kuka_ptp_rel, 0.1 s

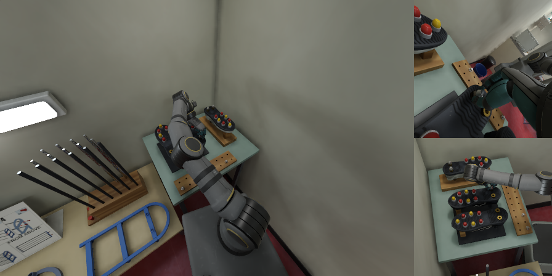R joints -33 69 -68 51 34 114 132, 509 6 938, 0 0 -100, -87 -49 0, 10, tips 15 25 104, 12 56 106, 6 38 53. Torso joints 520. Base. Camera 15 134 1490, 63 -21 -75, -32 -95 0

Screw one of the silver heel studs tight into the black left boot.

PTP_REL {A1 -5.39, A2 -2.16, A3 -0.67, A4 6.95, A5 -4.04, A6 -7.95, A7 -9.27}
GRIP(14.5)
SET_index({index_x 0.0, index_y -1.2, index_z -0.4})
SET_middle({middle_x 0.0, middle_y -0.1, middle_z 1.8})
